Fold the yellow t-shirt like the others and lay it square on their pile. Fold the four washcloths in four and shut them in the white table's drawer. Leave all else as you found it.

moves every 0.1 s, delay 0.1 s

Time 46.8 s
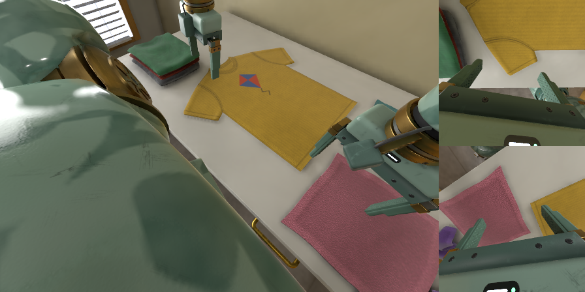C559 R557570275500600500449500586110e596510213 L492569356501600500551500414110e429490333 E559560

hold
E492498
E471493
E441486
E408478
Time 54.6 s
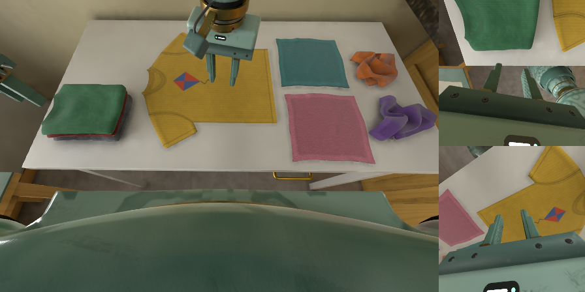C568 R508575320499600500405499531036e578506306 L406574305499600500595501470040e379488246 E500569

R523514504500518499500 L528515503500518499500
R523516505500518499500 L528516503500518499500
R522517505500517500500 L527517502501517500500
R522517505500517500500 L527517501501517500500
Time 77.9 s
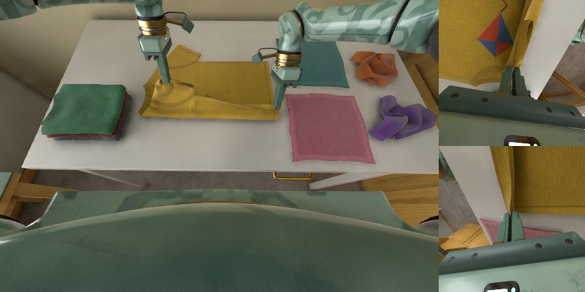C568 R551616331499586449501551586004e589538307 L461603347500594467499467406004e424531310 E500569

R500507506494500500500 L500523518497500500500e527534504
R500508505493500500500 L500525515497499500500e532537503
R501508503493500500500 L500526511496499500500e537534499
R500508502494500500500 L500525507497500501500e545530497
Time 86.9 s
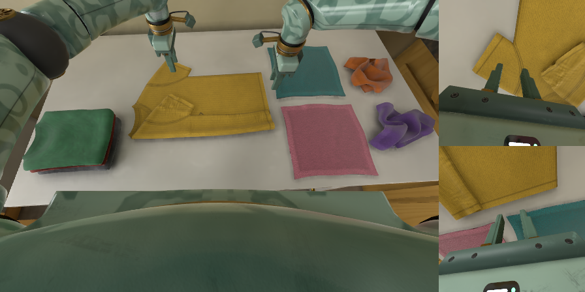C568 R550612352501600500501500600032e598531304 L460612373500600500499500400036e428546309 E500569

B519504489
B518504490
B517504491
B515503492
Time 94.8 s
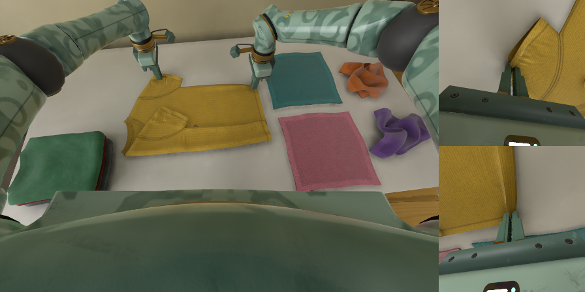C568 R536626361500600500488500599004e579543310 L443625373500600500512500401005e421553306 E500569

hold
hold
hold
hold
L500504499
hold
L500503499
hold
hold
hold
hold
hold
hold
hold
L500504499
hold
L500503499
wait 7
L500504499
hold
hold
hold
R501500500501500500500 L500497499500500501500
R500498500503500501500 L500489498501500501500
R501495499504500501500 L500479497503500501500
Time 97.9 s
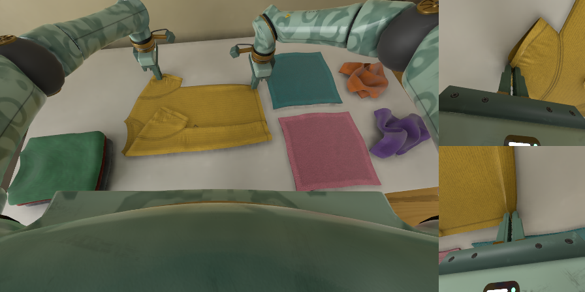C568 R537626361500600501488499599004e580542310 L443624372500600500512500401005e420552306 E500569

R501492498505500501500 L500472494503500500500
R501491496506500500500 L500471490503500500500
R500492495506500500500 L501473488503500500500
R500492495505500501500 L501475484503500501500
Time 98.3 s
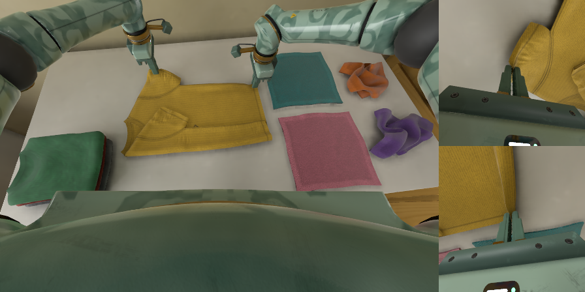C568 R537623360499600509488491599004e585539309 L443614369499600505512505401005e410547303 E500569

R501493494505500501500 L502476482503500501500
R501493494505500501500 L502478480503500500500
R501493493505500501500 L502481479503500500500
R501494493505499501500 L502483477503500500500
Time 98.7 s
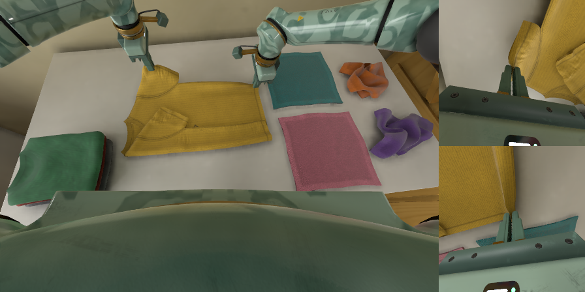C568 R537620358498599517488483598004e590536307 L444604361499599510512510401005e400541299 E500569

R501495492505500501500 L503485476502500500500
R501495492505500500500 L503487474502500501500e485488490
R501495492505500500500 L503489473502500501500
R501496491505500501500 L503491472502500500500
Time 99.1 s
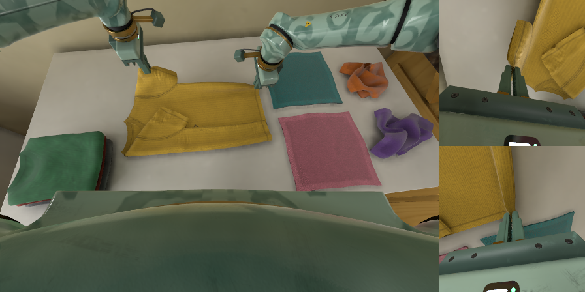C568 R537617355497597524488476596004e595534305 L445598351498599514512514402005e393537294 E500569

R501497491505500501500 L503494472503500500500
R501498491505500500500 L504497472503500500500
R501499491505500500500 L504499472502500501500
R502500491505500501500 L503501471502500501500
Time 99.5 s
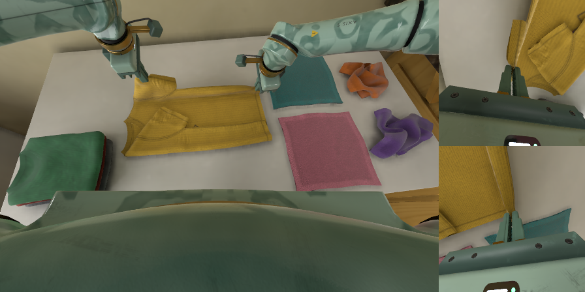C568 R538616351497595531488469594004e598534304 L447596339498598518512519403005e388536290 E500569

R502500491505500501500 L503503472503500500500
R501500491506500501500 L504506472503500500500
R500501492506500501500 L503509473503500500500
R501503492505500501500 L503512474502500500500
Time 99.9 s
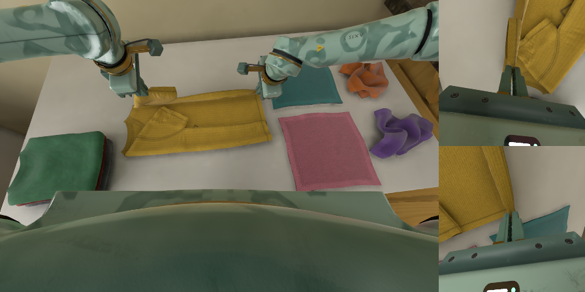C568 R538617348495592539489461591004e602534302 L449598327497597523512523403005e385537286 E500569

R501504492505500500500 L503515475502500500500
R501504493506500500500 L503517478503500500500
R501504494506500501500 L502520480503500500500
R501505495506500501500 L502522482503500501500
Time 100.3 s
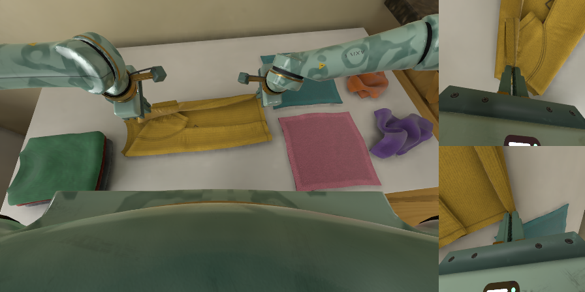C568 R539618345495589546489454588004e603537301 L450605317497596527512527405005e383542284 E500569

R499507495506500501500e498502501 L502524484503500501500
R496508495506500501500e483483510 L502525488503500500500
R499507497506500501500e469463516 L501526491503500500500
R501504498e460455516 L500521495503500500500
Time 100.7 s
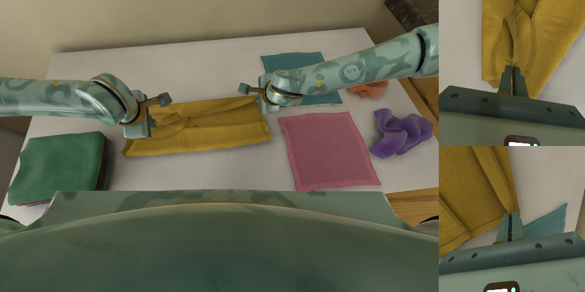C568 R538622343493584554490446583004e597530304 L450616311496595531512531406005e384549283 E500569

R503501500e458460512 L501515497502500500500
R503499501500501499500e473475506 L501507499
R502499500e489491502 L500502499
hold
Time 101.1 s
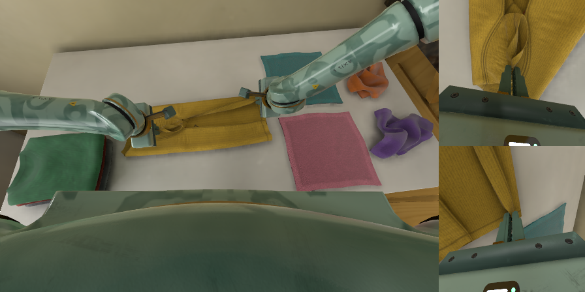C568 R539622343493583556490444582004e586519308 L451621310495594533512534407005e385552282 E500569

hold
hold
L500500500501500500500
hold
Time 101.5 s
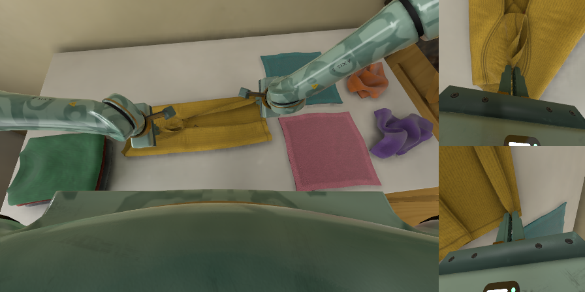C568 R539622343494583556490444582004e586519308 L450621310495594533512534407005e384552282 E500569

R500499500499500500520 L500499500500500500523
R500498499495500500500e506499498 L500498500498500499500
R501497499491500499500e508497497 L501498499495500499500
R502499498487500498500e507495497 L501499498492500499500
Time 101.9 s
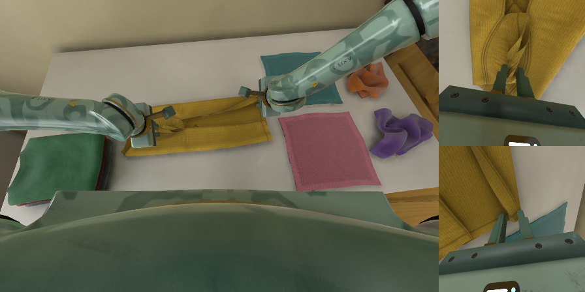C568 R539622343494586551490448585024e587518307 L450621310496595532512532406028e384551282 E500569

R501500497484500498500e501497499 L501501496489501499500
R500502495483500498500e500499500 L501502492487501498500
R500502493484500498500e502503500 L501502489487500498500
R501502490484500498500e503506500 L501502487488500499500
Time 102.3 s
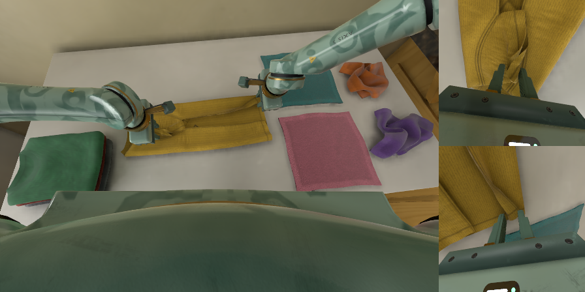C568 R539622341496595531488469594024e588518306 L451621307499599516512516402028e385549283 E500569

R502503487484500498500e505509500 L502502483489500499500
R502503485485500498500e506512500 L502501481492500499500
R502502483486500499500e508512499 L502500480495500500500
R502500482489500499500e509512498 L502499480497500500500
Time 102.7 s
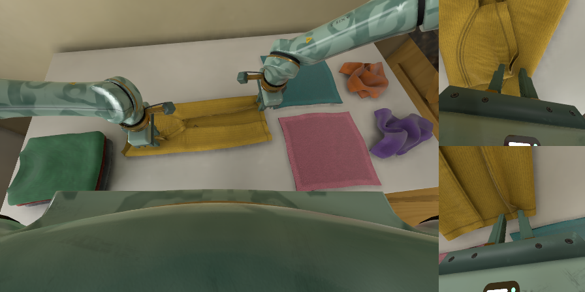C568 R540623336499600509488491599024e590522306 L452622300500600502512502401028e385549283 E500569

R502498482493500499500e511510497 L502497481
R502492485e514505495 L502493484500500500500
R501484488e514498494 L501486488
R501474492e510487494 L501476492
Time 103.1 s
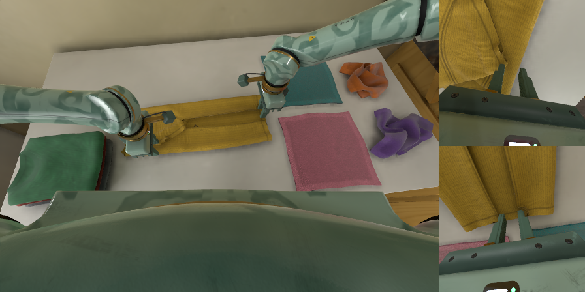C568 R541621329500600500488500599024e596525305 L453620293500600500512500401028e384548283 E500569

R501468495 L500471497
R500470497 L499473501
R500477499 L500479502
R500488500 L500489501
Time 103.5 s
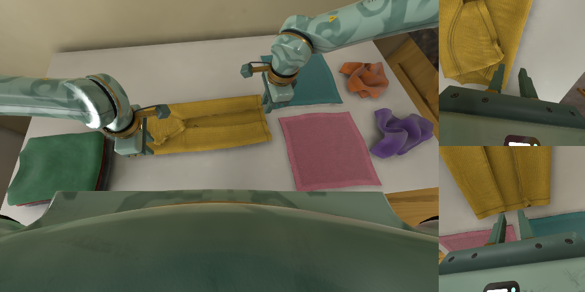C568 R541609327500600500488500599024e599517302 L453609292500600501512501401028e383541283 E500569

hold
hold
hold
hold
R502499497501496500512 L505496505501504500508
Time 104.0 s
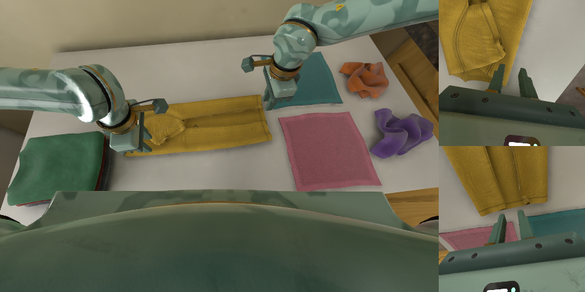C568 R541607327500600500488500599024e599517302 L453607292500600500512500401028e383540283 E500569

R504497495502491500500 L509492511501509501500
R505496492502487499500 L515489517501513501500
R506496490503485499500 L519488521501515501500
R506496490504483499500 L521488522502517501500
